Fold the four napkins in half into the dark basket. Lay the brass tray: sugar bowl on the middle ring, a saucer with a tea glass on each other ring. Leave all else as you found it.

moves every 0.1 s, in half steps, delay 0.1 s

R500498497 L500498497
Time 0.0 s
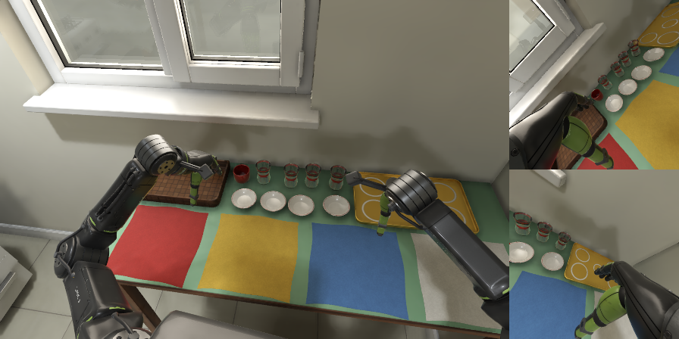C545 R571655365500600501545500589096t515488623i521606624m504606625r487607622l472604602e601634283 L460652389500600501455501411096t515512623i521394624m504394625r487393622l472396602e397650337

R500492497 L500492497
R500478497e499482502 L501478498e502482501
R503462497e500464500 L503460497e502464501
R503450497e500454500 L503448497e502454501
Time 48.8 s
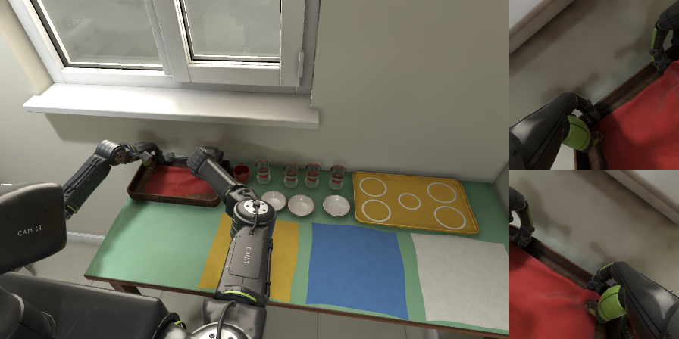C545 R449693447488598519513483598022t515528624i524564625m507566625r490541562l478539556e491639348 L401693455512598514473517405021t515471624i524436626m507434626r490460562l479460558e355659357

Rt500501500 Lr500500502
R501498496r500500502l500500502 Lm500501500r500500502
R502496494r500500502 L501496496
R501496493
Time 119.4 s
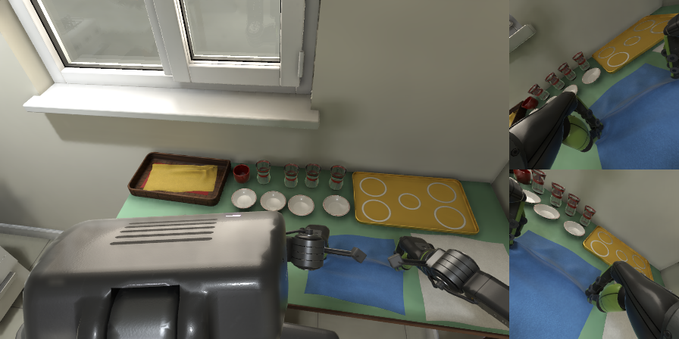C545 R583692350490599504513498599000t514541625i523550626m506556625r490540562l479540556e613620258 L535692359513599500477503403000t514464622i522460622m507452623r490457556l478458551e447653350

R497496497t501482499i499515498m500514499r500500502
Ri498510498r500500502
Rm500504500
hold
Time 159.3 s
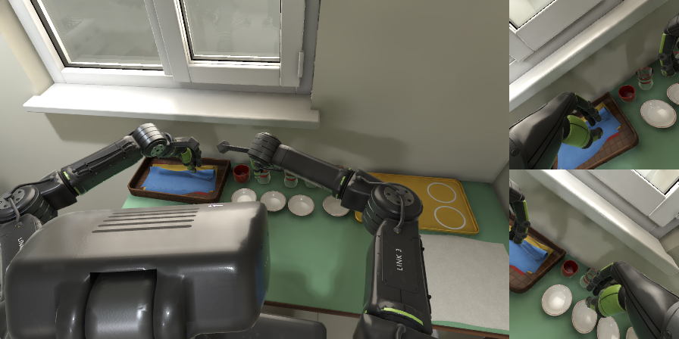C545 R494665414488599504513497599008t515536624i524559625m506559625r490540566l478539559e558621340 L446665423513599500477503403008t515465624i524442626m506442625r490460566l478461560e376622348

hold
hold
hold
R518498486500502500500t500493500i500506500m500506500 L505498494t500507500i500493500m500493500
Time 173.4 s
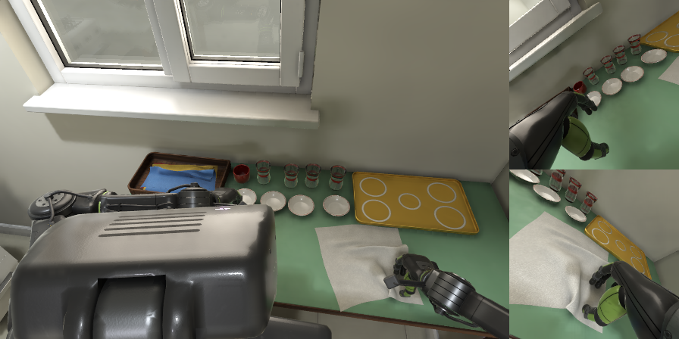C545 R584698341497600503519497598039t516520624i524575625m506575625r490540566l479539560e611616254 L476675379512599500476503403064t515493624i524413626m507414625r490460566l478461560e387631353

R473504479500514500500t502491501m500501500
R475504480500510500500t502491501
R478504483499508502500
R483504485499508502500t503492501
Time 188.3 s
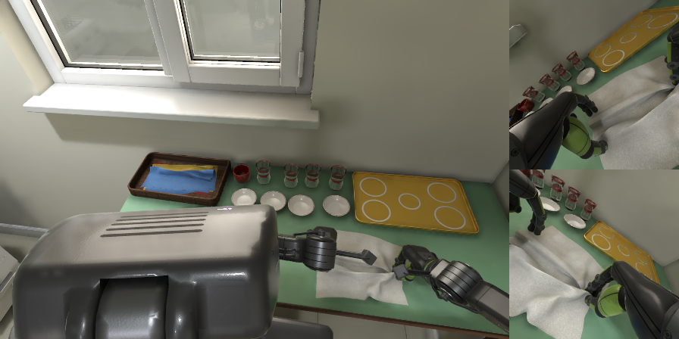C545 R586698348488599505513497599000t518537624i526550625m508550624r490543556l478542551e611618257 L540696359509600499476501403056t515488625i524418625m506418625r490460566l479461560e453650349

L501514498
Ri494486494m497489494 L501514498
L500510500
L498504499
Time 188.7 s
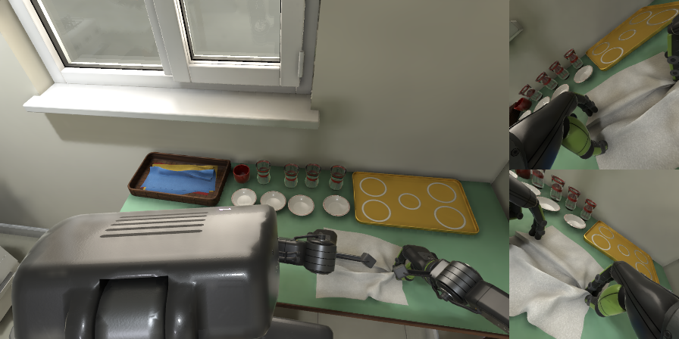C545 R586698347488599505513497599000t518538624i524551626m508550625r490543556l478542551e611618257 L540699360509600499476502403056t515489625i524418625m506418625r490460566l479461560e453652348

Ri496485493
hold
hold
Rt500525489i494486494 Lt500500499
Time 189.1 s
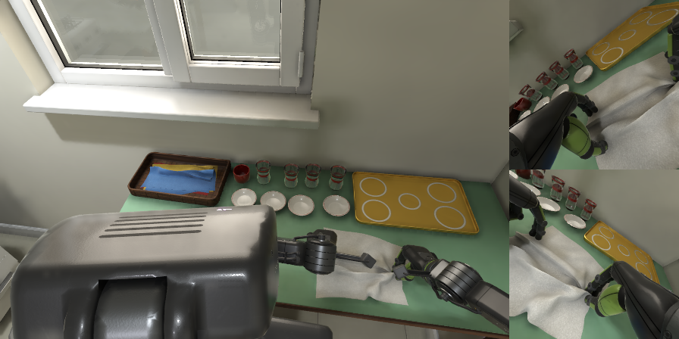C545 R586698347488599505513497599000t518538624i526550625m508550625r490543556l478542551e611618257 L540699360509600500476502403056t515488625i524418625m506418625r490460566l479461560e453652348

Lt500496499i500502500m500501500
Lt500494500i500505500m500505500
Ri495485494
Rm497489494 Lt500496500i500505500
Ri497484493 Lt500496500i500505500m500504500
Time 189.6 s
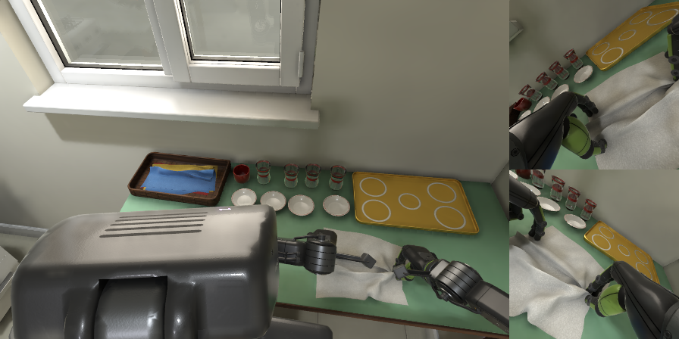C545 R586698347488599505513497599000t518538624i523551626m508550625r490543556l478542551e611618257 L540699359509600500476502403049t515485624i524422625m506421625r490460566l479461560e453652348

Rm497489494 Lt500496500i500505500m500504500
Li500505500
Lt500495500i500505500m500505500
Li500505500m500505500
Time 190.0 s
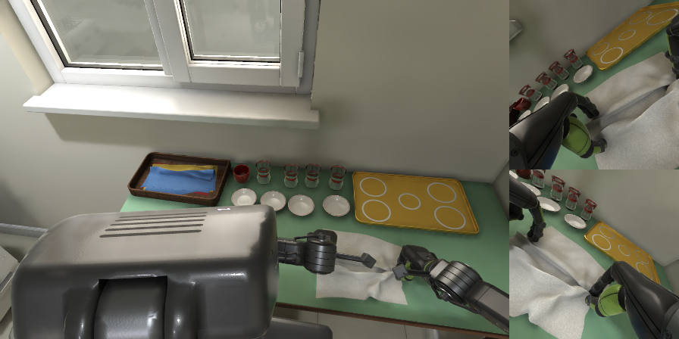C545 R585698348488599505513497599000t517538624i517551626m506548624r490543556l478542551e611618257 L540699359509600499476501403044t515485625i524428625m506424625r490460566l479461560e453652348

Lt500494500i500505500
Li500505500m500505500
Lt500494500i500505500m500505500
Lt500499500i500505500m500505500
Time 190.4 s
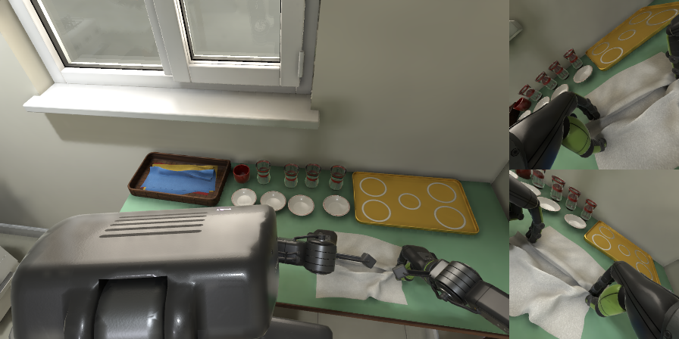C545 R585698347488599505513497599000t517538624i517551626m506548624r490543556l478542551e611618257 L540699359509600499476501403038t515484625i524434625m506428625r490460566l479461560e453652348

Li500505500m500505500
Li500505500m500505500
Li500505500m500506500
Li500505500
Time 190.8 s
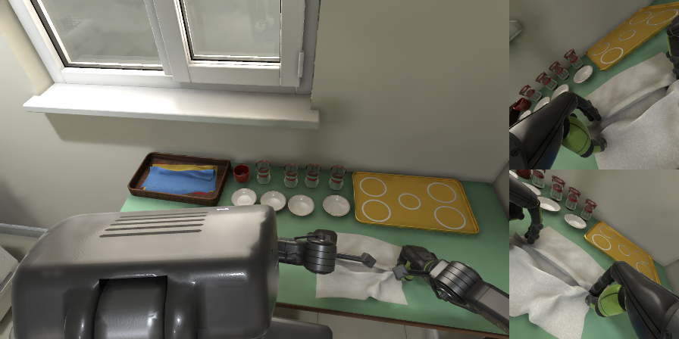C545 R585698348488599505513497599000t517538624i517551626m506548624r490543556l478542551e611618257 L540699360509600500476502403034t515485625i524440625m507431626r490460566l479461560e453652348

Li500505500m500506500
Li500506500m499507500
Li500506499m499507499
Li500506499m499508499
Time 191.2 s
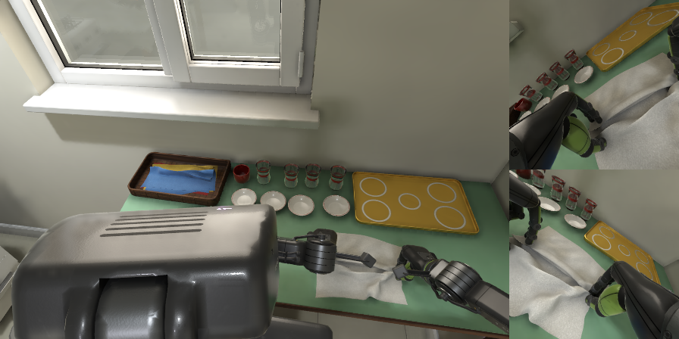C545 R585698348488599505513497599000t517538624i517551626m506548624r490543556l478542551e611618257 L540699360509600500477502403029t515483625i524446626m507433626r490460566l479461560e453652348

Li500505499m500508499
hold
Lm500507499
Lm500508499
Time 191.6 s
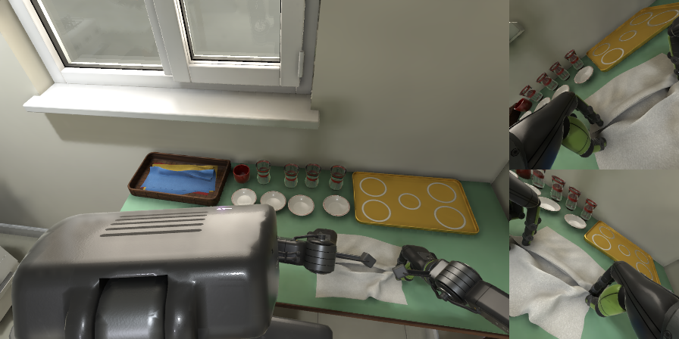C545 R585698348488599505513497599000t517538624i517551626m506548624r490543556l478542551e611618257 L540699360509600500477502403023t515483625i524452625m507437626r490460566l479461560e453651348

hold
Lm500507499
Lm499507499
Lm499507499
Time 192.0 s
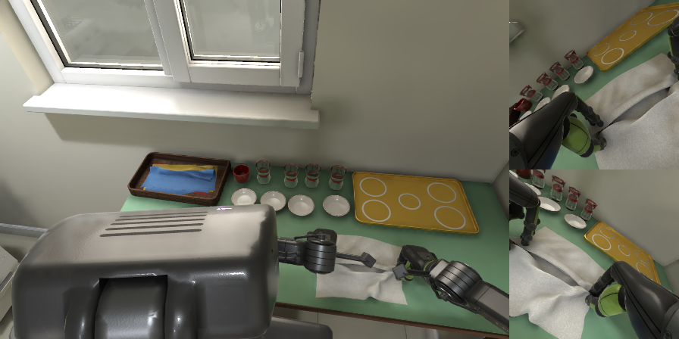C545 R585698348488599505513497599000t517538624i517551626m506548624r490543556l478542551e611618257 L540699360509600500477502403020t515483625i524453625m507442626r490460566l479461560e453651348

Li500499500m499507499
Lm500507499
Li500498501m500507499
Li500498501m500507499
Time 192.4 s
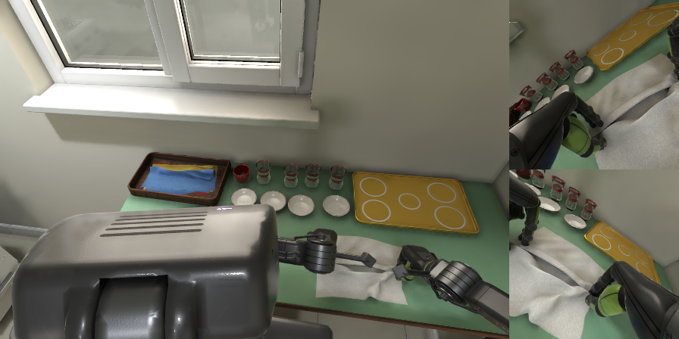C545 R585698348488599505513497599000t517538624i517551626m506548624r490543556l478542551e611618257 L540699360509600500476502403018t515483625i524453624m506446626r490460566l479461560e453651348

Lt501486499i499502500m499504498
Lt502476495i498508497m499508495r500499498l500500498
Lt503468492i496512495m498512493r500500497l501500497
Lt502473491i496511495m499512494
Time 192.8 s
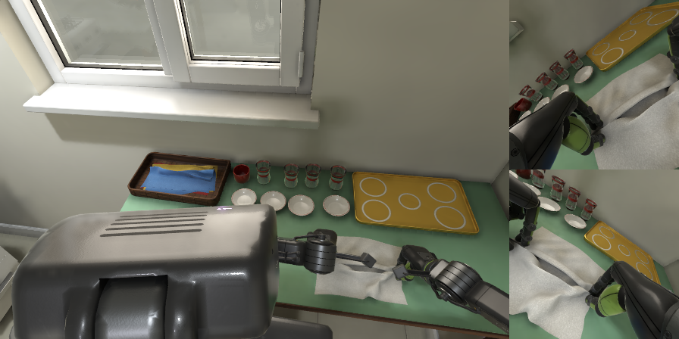C545 R585698348488599505513497599000t517538624i517551626m506548624r490543556l478542551e611618257 L540699360509600500476502403007t515474624i523453624m506452624r490460565l479461559e453652348

Lt501476492i496511495r500500497l501499497
Lt501477492m498509496r500500497
Lt501477492m499509496l500500498
Lt500475491r500500497l500500498
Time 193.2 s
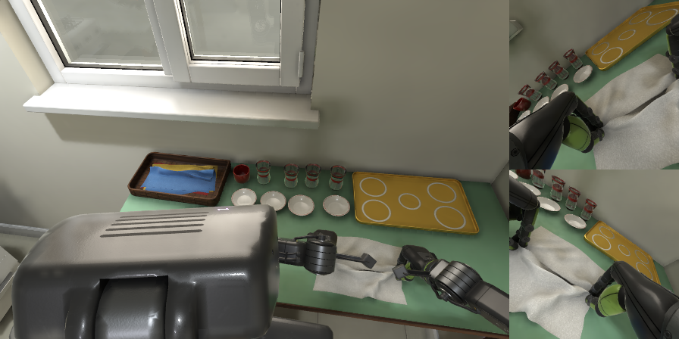C545 R585698347488599505513497599000t517538624i517551626m506548624r490543556l478542551e611618257 L540699359509600499476502403000t518469624i524456624m505456623r490460561l479460555e453652348

Li495508496m499509495l500500498
Lt500474491r500499497l500499498
Li495509496l500499498
hold
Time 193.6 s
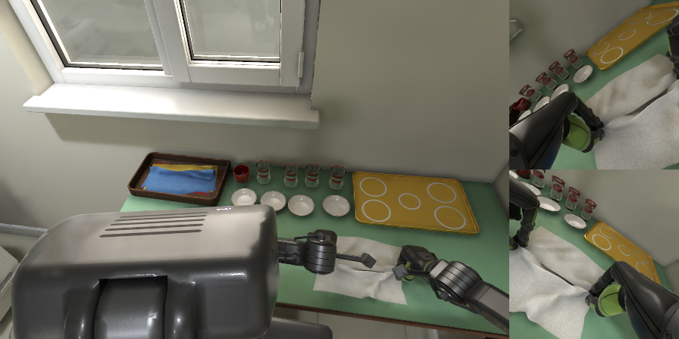C545 R585698347488599505513497599000t517538624i517551626m506548624r490543556l478542551e611618257 L540699360509600499476502403000t517469624i523455624m506456624r491460558l479460553e453652348

Lr499499499l500499499
R498498499 L496498499l500499499
R498492499 L496492499r499499499
R500486500 L496484499500500497500r500498499
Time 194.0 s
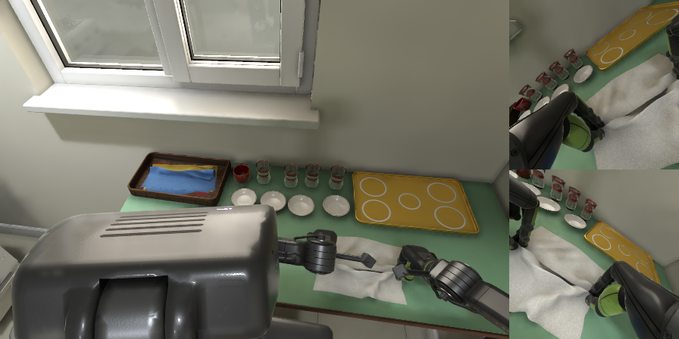C545 R585698347488599504513497599000t517538624i517551626m506548624r490543556l478542551e611618257 L540699359509600499476501403000t518469624i525455624m506456624r490459557l478459551e453652348

R499480502 L497478497e499488507
R497476500 L496476499
R497474500 L494474498501500498500
R499474502 L496472499
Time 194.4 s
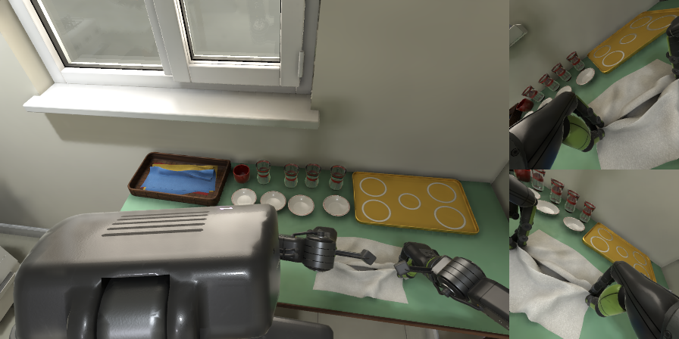C545 R586694348488599504513497599000t517538624i517551626m505547624r490543556l478542551e611617256 L540695359510599499476502403000t518469624i525455624m506456624r490457556l478458551e453650350

R499474502 L497472497500500497500
R499474502 L497474497
R499476502 L494478498
R497480500 L497480497501500498500
